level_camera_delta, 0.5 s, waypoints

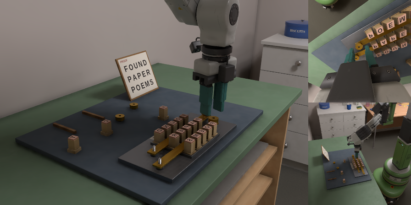R 142 309 764, 0 100 1, -81 1 -59, 34. Base. Camera 385, 0 36 93, 100 0 0

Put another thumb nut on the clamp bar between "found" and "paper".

R436483546500392500500 B500500500
